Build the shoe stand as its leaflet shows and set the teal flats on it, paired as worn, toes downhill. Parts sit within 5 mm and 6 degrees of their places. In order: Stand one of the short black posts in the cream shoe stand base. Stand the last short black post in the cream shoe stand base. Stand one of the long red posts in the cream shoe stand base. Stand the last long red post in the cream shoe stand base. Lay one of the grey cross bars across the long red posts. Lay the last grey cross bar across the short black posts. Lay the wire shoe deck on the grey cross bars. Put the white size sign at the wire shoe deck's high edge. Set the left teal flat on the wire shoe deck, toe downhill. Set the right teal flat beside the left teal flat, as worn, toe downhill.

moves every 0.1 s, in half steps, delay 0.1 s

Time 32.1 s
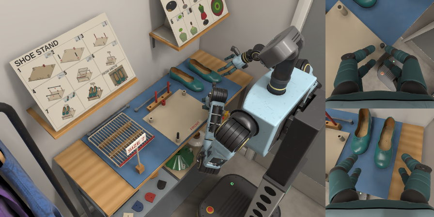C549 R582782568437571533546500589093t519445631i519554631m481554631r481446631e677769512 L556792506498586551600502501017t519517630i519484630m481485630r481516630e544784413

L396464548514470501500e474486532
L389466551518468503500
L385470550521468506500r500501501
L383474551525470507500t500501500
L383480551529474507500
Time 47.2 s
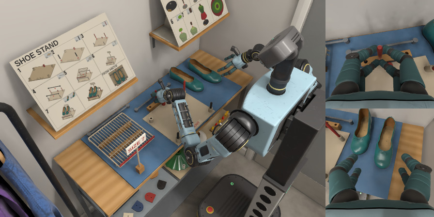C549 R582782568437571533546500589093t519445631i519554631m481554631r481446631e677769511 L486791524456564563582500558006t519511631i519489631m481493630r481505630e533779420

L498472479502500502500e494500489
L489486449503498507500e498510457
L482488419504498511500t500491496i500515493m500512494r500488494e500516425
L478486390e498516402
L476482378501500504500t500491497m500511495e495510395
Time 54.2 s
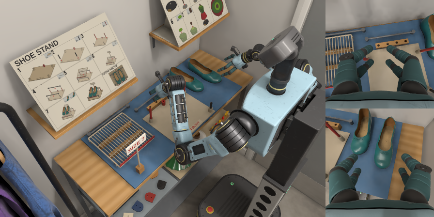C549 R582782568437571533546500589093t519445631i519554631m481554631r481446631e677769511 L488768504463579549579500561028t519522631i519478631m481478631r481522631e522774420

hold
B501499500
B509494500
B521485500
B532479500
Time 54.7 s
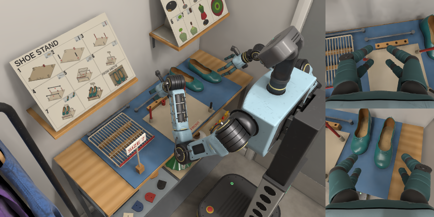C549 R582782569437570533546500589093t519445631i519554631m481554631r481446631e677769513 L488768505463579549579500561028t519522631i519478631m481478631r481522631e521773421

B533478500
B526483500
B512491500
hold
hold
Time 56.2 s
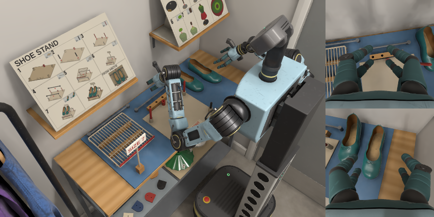C549 R578782585437571533546500589093t519445631i519554631m481554631r481446631e673769528 L485768521463579549579500561028t519522631i519478631m481478631r481522631e518773437

L501500496
R501508496e500510502 L501510496e500510500
R500526498e500528502 L500526498e500526500
R500544498e500544500 L500544498e500544500
R500556498e500554500 L500556498e500554498
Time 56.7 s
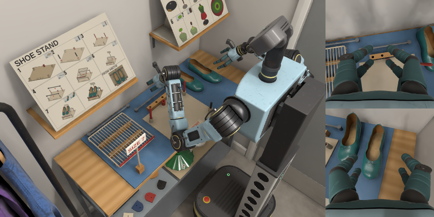C549 R578784585437571533546500589093t519445631i519554631m481554631r481446631e673770528 L485770521463579549579500561028t519522631i519478631m481478631r481522631e518775436

R500558498e500556500 L500558498e500556498
R500550498e500554502 L501550496e500554502
R500532498e497540504 L501532496e499538504
hold
hold
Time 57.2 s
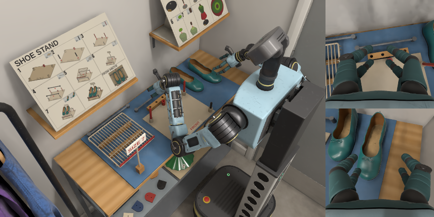C549 R578795585437571533546500589093t519445631i519554631m481554631r481446631e673781528 L485781521463579549579500561028t519522631i519478631m481478631r481522631e518786436

L500500498
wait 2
L496502499500502502500
L488506500497506504500
L471512501490512512500
L457516502481520523500
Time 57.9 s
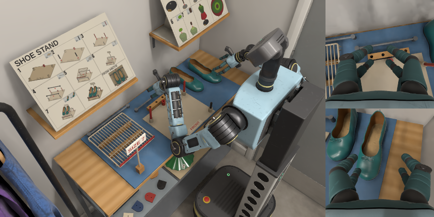C549 R578795585437571533546500589093t519445631i519554631m481554631r481446631e673782528 L484782521463579549580501560028t519522631i519478631m481478631r481522631e518787436

L446522504471528537500
L444526506462534550500
L446528506455536557500
L450530505451536558500
L453532503445536553500
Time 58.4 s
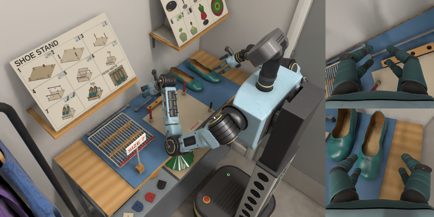C549 R578795585437571533546500589093t519445631i519554631m481554631r481446631e673782528 L473786523450577540585534540028t519522631i519478631m481478631r481522631e511782435

L453536503443538544500
L447540500440542529500
L444542496439546511500e465456514
L439540491443552489500
L434536486453554471500
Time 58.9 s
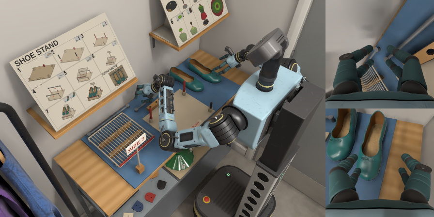C549 R578795585437571533546500589093t519445631i519554631m481554631r481446631e673782528 L462795523438574525575565493028t519522631i519478631m481478631r481522631e504775436

R501498496 L432530481461554458500
L431522477470554452500
L433516477479550458500
L439512478486542467500
L454510483490532480500
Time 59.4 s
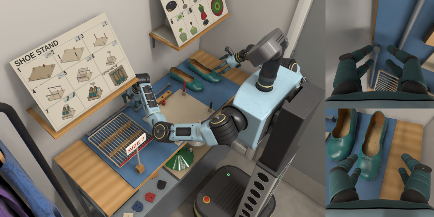C549 R578795585437571533546500589093t519445631i519554631m481554631r481446631e673782528 L448802520469593519577537447028t519522631i519478631m481478631r481522631e498764441

L470508488494520491500
L483510493496510497500
L492510497
hold
hold
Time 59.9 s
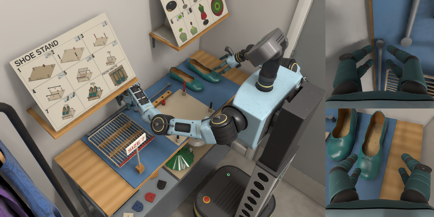C549 R578795585437571533546500589093t519445631i519554631m481554631r481446631e673782528 L442804518481596518571527435028t519522631i519478631m481478631r481522631e497758445

L502500498
hold
hold
L500504500
L500510500500502500500
L498522502
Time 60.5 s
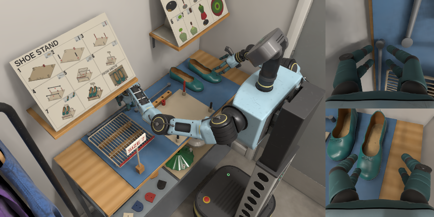C549 R578795585437571533546500589093t519445631i519554631m481554631r481446631e673782528 L442805518480596518571527435028t519522631i519478631m481478631r481522631e497758446

L495530503
L495528503
L498518502
L500508500
Lt500501500
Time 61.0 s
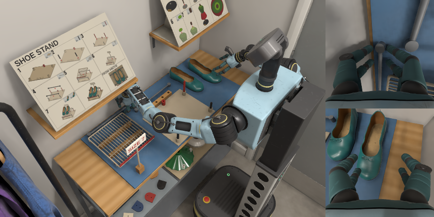C549 R578795585437571533546500589093t519445631i519554631m481554631r481446631e673782528 L441810519480596518570527434028t519522631i519478631m481478631r481522631e498758448

hold
Lt500496500i500506500m500505500r500495500
hold
Lt500495500m500505500
Lt500496500i500506500m500505500r500495500
Lt500501500i500501500m500505500r500495500
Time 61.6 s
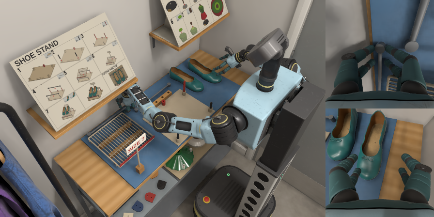C549 R578795585437571533546500589093t519445631i519554631m481554631r481446631e673782528 L441810519481596518570526434021t519519631i519482632m481482631r481518631e498758448

Lm500505500r500495500
Lm500505500r500495500
Lm500505500r500495500
Li500501499m500505500r500501500
Li500504499m500502499r500498499
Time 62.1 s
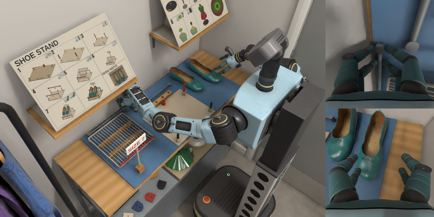C549 R578795585437571533546500589093t519445631i519554631m481554631r481446631e673782528 L441810519481596518570527434021t519519631i519482632m481489632r481512631e498758448

Lt500491497i500517493m500514493r500485493
Lt500482493i500529486m500526485r500472485
Lt500477489i500535479m500533477r500465477
L501496496m500532478r500467478
L501492496t500479490r500468479
L501482496
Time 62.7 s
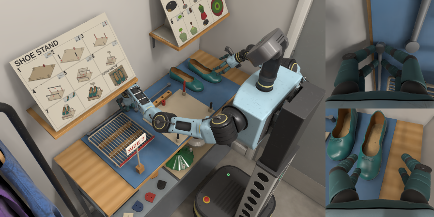C549 R578795585437571533546500589093t519445631i519554631m481554631r481446631e673782528 L441810520480596518570527434016t519516629i519484631m481491630r481510630e498758448

L503474496
L507472497
L508476499
L506482501
hold
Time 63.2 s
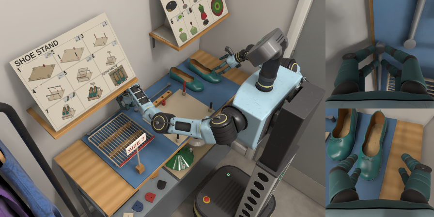C549 R578795585437571533546500589093t519445631i519554631m481554631r481446631e673782528 L441806519480596518570527434016t519516629i519484631m481492630r481510630e497757447

hold
hold
L508498503
L514500511t500488495i500521487m500528481r500471481
L524500523
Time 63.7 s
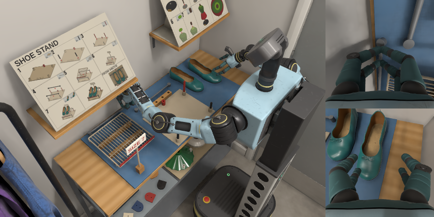C549 R578795585437571533546500589093t519445631i519554631m481554631r481446631e673782528 L442805520480596518570527434000t519508626i519498626m481496628r481506629e497757447

L527500527t500505505i500494506m500499503r500500503
Lt500504504i500495505m500500502r500499502
L511498508t500502503i500497504r500498501
Lt500497501i500501502m500502500
Lt500496500i500502500
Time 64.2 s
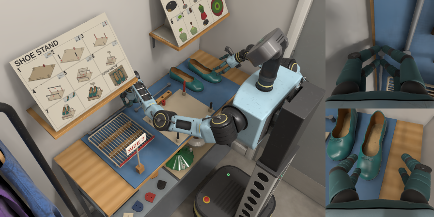C549 R578795585437571533546500589093t519445631i519554631m481554631r481446631e673782528 L446805524480596518570527434002t519512631i519494631m481494631r481507632e499757450

Lt500507500i500489500m500489499r500510499
Li500487500r500511499
Li500489500
Lm500495500
hold
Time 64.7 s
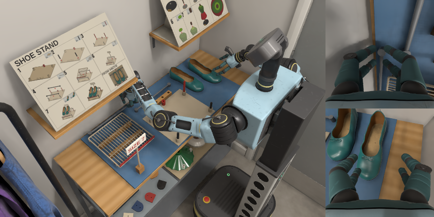C549 R578795585437571533546500589093t519445631i519554631m481554631r481446631e673782528 L446805524480596518570527434017t519517631i519484631m481484631r481516631e499757450

hold
L500502498
L500514498
L500524500
L502530500
L502526500
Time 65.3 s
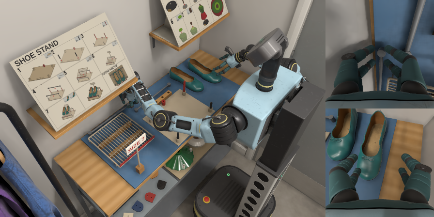C549 R578795585437571533546500589093t519445631i519554631m481554631r481446631e673782528 L445807524480596518570527434019t519518631i519482631m481482631r481518631e499757450

L502516498
hold
Lt500498500i500503500m500502500r500498500
Lt500496500i500506500m500505500r500496500
L500502498t500496500
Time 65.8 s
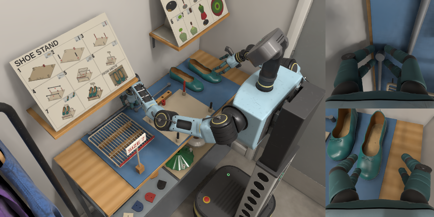C549 R578795585437571533546500589093t519445631i519554631m481554631r481446631e673782528 L446810525480596518570527434018t519517631i519482631m481483631r481517631e500758451

Lt500496500i500506500m500505500r500496500
Lt500496500i500506500m500505500r500496500
Lt500496501i500506500m500505500r500496501
Lt500496500i500506500m500505500r500501500
Lt500495500i500505500m500500499r500501500
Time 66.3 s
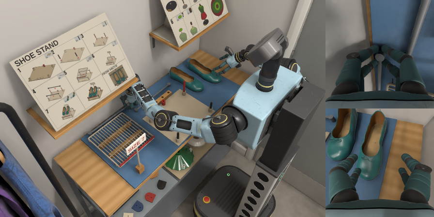C549 R578795585437571533546500589093t519445631i519554631m481554631r481446631e673782528 L446810525480596518570527434003t519510631i519491631m481489631r481513631e500758451

Lt500498499i500503499m500504498r500497499
L506498501t500494497i500510495m500512495r500488496
L511496508t500489494i500518489m500520490r500480491
L523496520t500487493i500521487m500523488r500477489
L534496535t500491496i500515492m500517492r500483493
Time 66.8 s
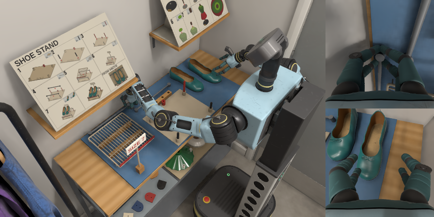C549 R578795585437571533546500589093t519445631i519554631m481554631r481446631e673782528 L446810525480596518570527434000t519507630i519495631m481491631r481511631e500758451

L548496550t500499499i500504497m500507497r500493497
L560496562t500501500i500501499m500505499r500495499
L565496567m500505498r500495498
L567498567
L560498558
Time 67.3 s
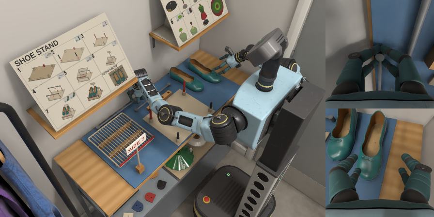C549 R578795585437571533547500589093t519445631i519554631m481554631r481446631e673782528 L456810536480596518570527434000t519508630i519495630m481490631r481512631e505757459

L550498548
L537500533
L523500520
L512500510t500500499i500500499m500504498r500496498
Lt500505500i500494500m500499499r500500499
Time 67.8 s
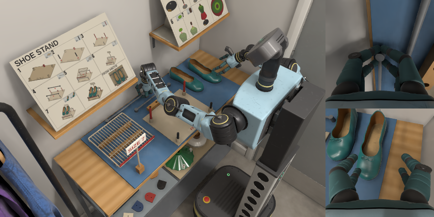C549 R578795585437571533546500589093t519445631i519554631m481554631r481446631e673782528 L465810546480596518570527434000t519508630i519495630m481490631r481512631e511753468

Lt500509501i500489501m500494500r500504500
Lt500509501i500488501m500493500r500505500
Lm500494500r500506500
Li500497500
hold
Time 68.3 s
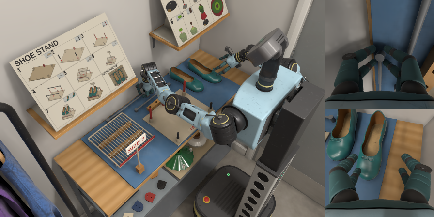C549 R578795585437571533546500589093t519445631i519554631m481554631r481446631e673782528 L466810547480596518570527434017t519516630i519483631m481484631r481516631e512752468

Lr500503501
L503494494t500502501r500503501
L505484493
L503474486
L500468480r500499500
L488472467502500502500t500499500
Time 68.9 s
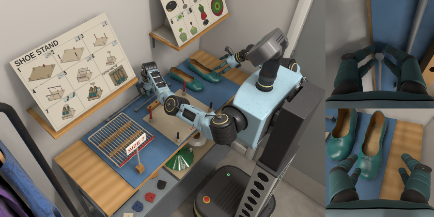C549 R578795585437571533546500589093t519445631i519554631m481554631r481446631e673782528 L466808546480596518570527434020t519518631i519482631m481482631r481519631e511753467

L472480454503500505500t500498500i500502500m500502500r500498500
L456490441505500505500t500496499i500504499m500504499r500496499
L446496431507500505500t500499500i500501500m500501500r500499500
L447502433507500505500r500499500
L454504443505500505500e474518444
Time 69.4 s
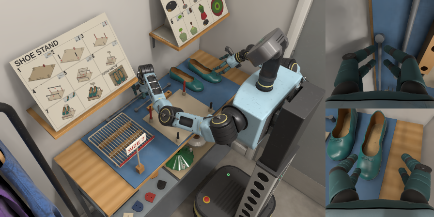C549 R578795585437571533546500589093t519445631i519554631m481554631r481446631e673782528 L460804537478595521569531435015t519516631i519485631m481484631r481517631e504760456

L467506459503500505500e481508462
L480504474
L490504486
hold
hold
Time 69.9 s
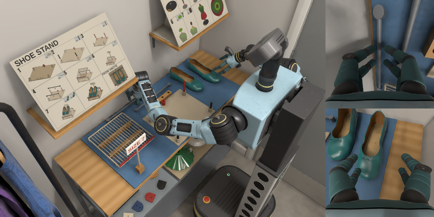C549 R578795585437571533546500589093t519445631i519554631m481554631r481446631e673782528 L453806529475594523568534436016t519516631i519484631m481484631r481517631e500762448

hold
L500500498
L500502500
L495508503497500495500
L491514506493498493500
L491520506
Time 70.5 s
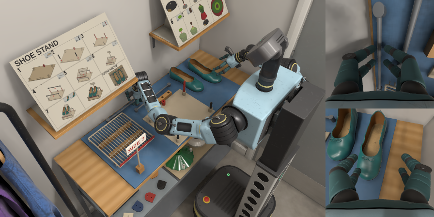C549 R578795585437571533546500589093t519445631i519554631m481554631r481446631e673782528 L452807530476595522569533435016t519516631i519484631m481484631r481516631e500762448

L493524505
L496518501
hold
L500504498500500500500
Lt500495500i500504500m500504500r500496500
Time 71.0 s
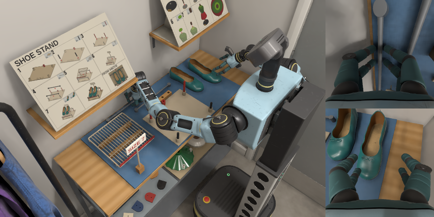C549 R578795585437571533546500589093t519445631i519554631m481554631r481446631e673782528 L451810531478595520570530435015t519516631i519484631m481484631r481516631e502759453

hold
Lt500495500i500505500m500504500r500496500
Lt500499500i500505500m500504500r500496500
Lt500501500i500499500m500504500r500496500
Lt500499500i500501500m500501500r500501500
Lt500493497i500510495m500509496r500491496
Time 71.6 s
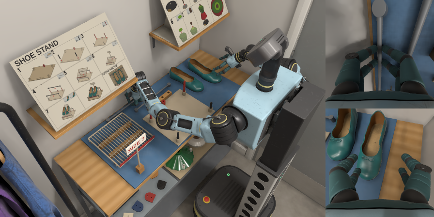C549 R578795585437571533546500589093t519445631i519554631m481554631r481446631e673782528 L451810531478596520570530435008t519512631i519487631m481488631r481512631e502759453

Lt500487494i500520490m500518491r500482491
Lt500483492i500526486m500524486r500476487
L500494498t500485492m500523487
L500486498t500485493i500524487
L500466498m500522488
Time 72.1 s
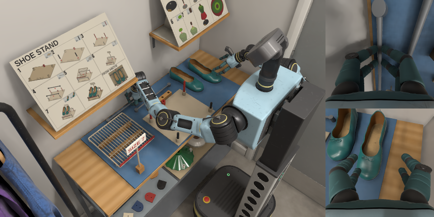C549 R578795585437571533546500589093t519445631i519554631m481554631r481446631e673782528 L451810531478596520570530435003t519509630i519490630m481490630r481510630e502759453

L503444496
L513424494496498501500
L528412493491496502500
L551404489479492502500
L572400485471488505500
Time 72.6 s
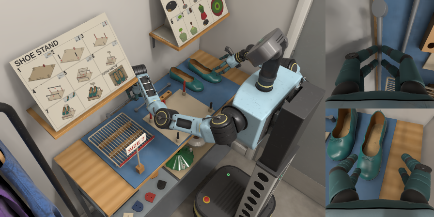C549 R578795585437571533546500589093t519445631i519554631m481554631r481446631e673782528 L454797530477596517571528435003t519509630i519490630m481490630r481510630e500757453

L591402480462484505500
L602406474462484505500
L611412474473488503500e495458515
L619424473487494502500e472446487
L624446476504502499500e460454462
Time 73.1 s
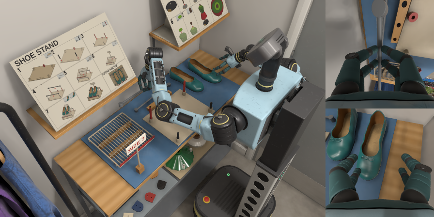C549 R578795585437571533546500589093t519445631i519554631m481554631r481446631e673782528 L473778526473596495576518437003t519509630i519490630m481490630r481510630e501751458

L630468479519508495500e460466452
L629494493528514491500e468484451
L625512507532516490500e475486459
L607528518528514491500e486488477
L587534522522510492500e496500491
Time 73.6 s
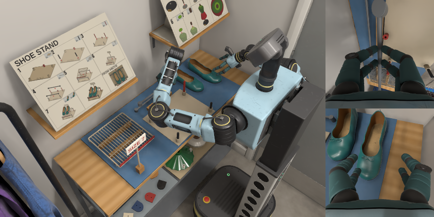C549 R578795585437571533546500589093t519445631i519554631m481554631r481446631e673782528 L499774525475596512571527435003t519509630i519490630m481490630r481510630e494745449

L561532520513506494500
L540524514
L519516506502502498500
L508512499
L502506498
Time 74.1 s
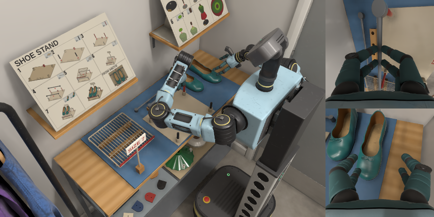C549 R578795585437571533546500589093t519445631i519554631m481554631r481446631e673782528 L509780529478596520570530435003t519509630i519490630m481490630r481510630e494745449

hold
L500500498
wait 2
L501500496502500502500
L503502494505502505500
L505504495505502507500
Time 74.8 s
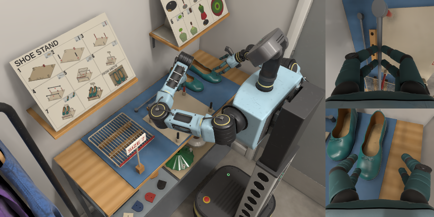C549 R578795585437571533546500589093t519445631i519554631m481554631r481446631e673782528 L509781529478595520570530435003t519509630i519490630m481490630r481510630e494746449

L503508496
L503512496
L500514498
L500514498
L501512496
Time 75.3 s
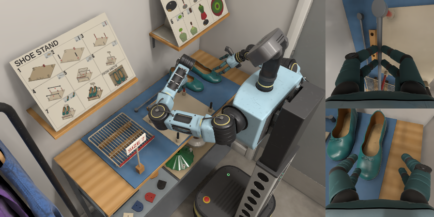C549 R578795585437571533546500589093t519445631i519554631m481554631r481446631e673782528 L510783529476594522568533435003t519509630i519490630m481490630r481510630e494747448

L501512496
L501512496
L500510498
L500508498
L500506498
